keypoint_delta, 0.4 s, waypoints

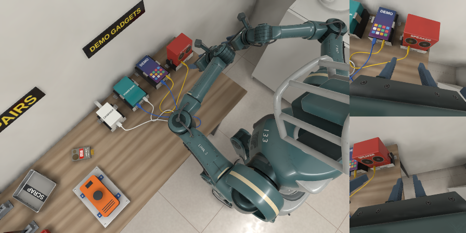R 211 900 686, -48 76 43, 67 0 74, 27. L 71 910 589, -44 81 39, 68 1 73, 58. Base. Camera 1053, -3 94 34, 100 3 0

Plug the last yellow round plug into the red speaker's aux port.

R500500500501499501501499501 L514484487503500501497500495 B500500500
